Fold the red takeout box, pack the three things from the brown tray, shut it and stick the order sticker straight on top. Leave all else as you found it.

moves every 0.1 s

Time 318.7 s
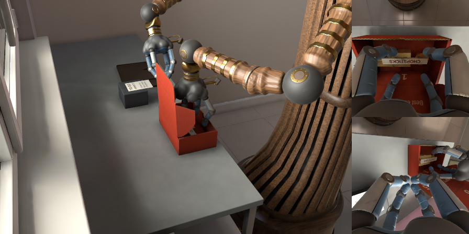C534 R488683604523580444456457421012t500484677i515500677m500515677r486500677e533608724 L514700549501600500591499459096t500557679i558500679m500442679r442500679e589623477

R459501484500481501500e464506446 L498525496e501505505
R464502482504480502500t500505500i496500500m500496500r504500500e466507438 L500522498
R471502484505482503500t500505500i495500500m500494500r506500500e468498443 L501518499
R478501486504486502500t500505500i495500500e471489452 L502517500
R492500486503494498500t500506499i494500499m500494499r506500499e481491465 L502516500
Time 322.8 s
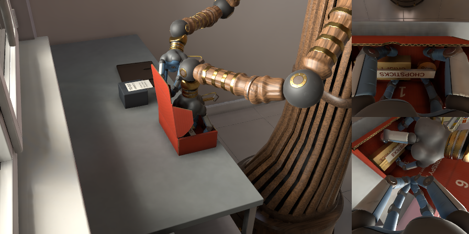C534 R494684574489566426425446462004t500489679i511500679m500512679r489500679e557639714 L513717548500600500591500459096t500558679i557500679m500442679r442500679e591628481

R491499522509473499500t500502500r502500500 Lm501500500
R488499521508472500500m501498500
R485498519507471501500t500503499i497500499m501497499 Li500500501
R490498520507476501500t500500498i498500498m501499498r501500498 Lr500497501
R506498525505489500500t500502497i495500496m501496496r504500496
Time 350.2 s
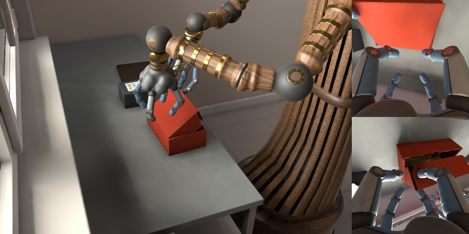C534 R500685585468580449474441423057t500462679i539501679m500538679r461500679e571647712 L482677533497599516595508470086t500553679i553500679m500447679r448500679e584623482

L466520529501500496500e458484530
Ri498500499 L468522531501499496500e461484533
L471523531501499496500e464489541
Ri498499499 L472524529501500497500e467490546
Ri499499499m502498500 L480529522500500498500e476492539
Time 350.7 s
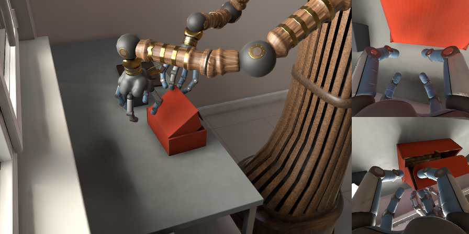C534 R499685585468580449474441424057t500462679i538500679m500539679r461500679e571647712 L465690551507598519595499470086t500553679i553500679m500447679r448500679e562615504

L492534511e488500526
L500534503e498506516
L503530499
Rm501498499 L503520498
L502508498
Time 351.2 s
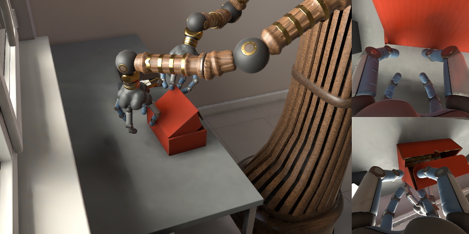C534 R500685585468580449474441424057t500462679i538499678m501538679r461500679e571647712 L464705553507598519596499471086t500553679i553500679m500447679r448500679e559617513

Rm501499499 L502501499
Ri499501500m500499499
hold
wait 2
L502498499
Rm500498500
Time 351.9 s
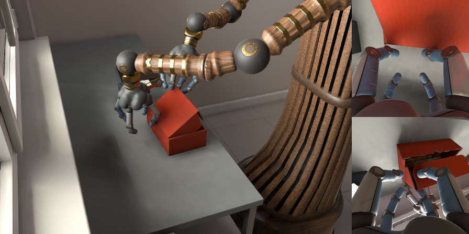C534 R500685586468580449474441424057t500462679i538500678m500539678r461500679e571647712 L464705553506598518596500471086t500553679i553500679m500447679r448500679e560617513

R501500500501501501500i499501501
hold
R501500499500500500500
Ri500501500 L501500500500501500500
L501502502500502500500
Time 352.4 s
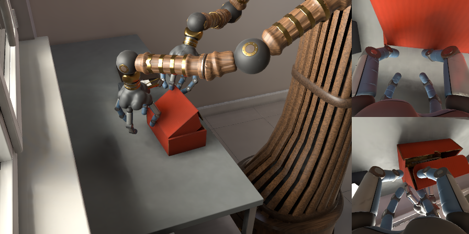C534 R499686586468580449474441423058t500462679i538500679m500539679r461500679e571647712 L464705552506598518595499470086t500553679i553500679m500447679r448500679e559617513

L502503505500503500500
L502503507500504501500
R502500500500501501500 L502502506500503501500
R501502500501504502500i501501500 L502502504501502500500
R500505500503507503500
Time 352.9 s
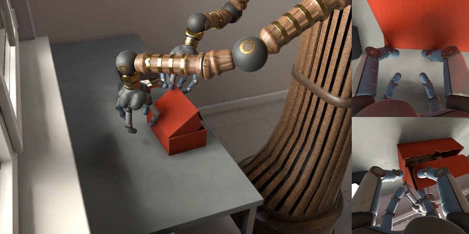C534 R499686586466580451473441424057t500462679i538500679m500538679r461500679e572648711 L464706555508598518593499464085t500552679i552500679m500447679r448500679e558616515

R500508499503506504500
R501509499502504505500m501499500
R502509500502504506500
R502507500502503505500
R502504500i499500500
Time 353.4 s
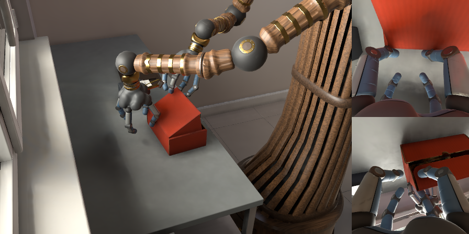C534 R499690586455578457472442424057t500462679i540500679m500538679r461500679e576650709 L464706555508598519593499464085t500552679i552500679m500447679r448500679e558616516

Li501501500
Ri498500500 Lt500502500
Rm500499499
hold
hold
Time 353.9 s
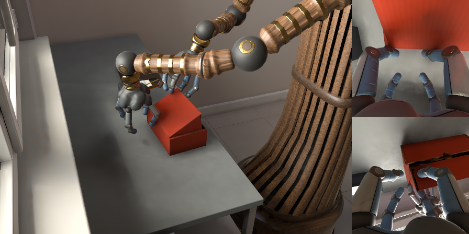C534 R499691586455578457472442424057t500462679i540499679m500538679r461500679e576650710 L464706555508598519593499464086t500553679i552500678m500447679r448500679e558616516

Ri497501499m501500500 Li501500501
hold
R501501499501501501500
R504505501502501502500
R506508502502501502500 Li502501500
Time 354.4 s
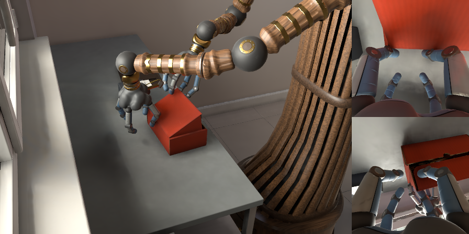C534 R500691587454578458472442423058t500462679i539500679m500539679r461500679e577650710 L464706555508598519593500465086t500553679i552500679m500447679r448500679e558616516

R506510503i497501499 Lt500501501
R505510503502501499500i497502499m501498500
R504508501506501493500m501497500
R502504500509501486500m501496499e486511470
R502503499510501484500
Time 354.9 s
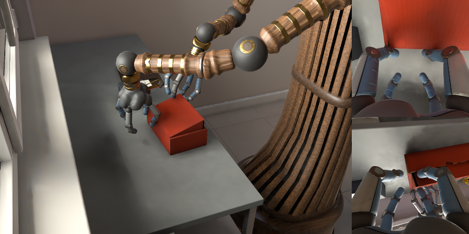C534 R502696588461585465466452420059t500462679i538500679m501540679r461500679e575652705 L464707555507598519594500465087t500554679i553500679m500447679r448500679e558617516

R502502499509501486500m500496499 Lt500499500
R502501499505501492500m500496499
Rm500496499 Lt500499499
hold
R502499500i500501500
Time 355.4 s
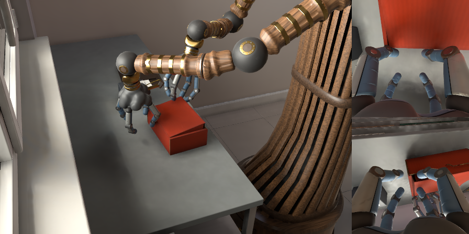C534 R503697588473592472459463417057t500462679i537501678m501538679r461500679e571654697 L464707555507598519594500465085t500553679i554500679m500447679r448500679e558617515

Rm500497499 Li499500500
Ri501499500
R502499498
R503499498i501499501m499499500
hold
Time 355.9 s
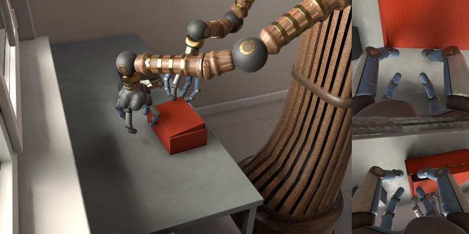C534 R503697588473592473459463417055t500462679i538500679m500536678r461500679e571655697 L464707555507598519594500465085t500553679i553500679m500447679r448500679e558617515

hold
R501500500501500499500m500501500
R500500500504500495500
R500501499506500490500m501501500
R500503499508500487500e486505467
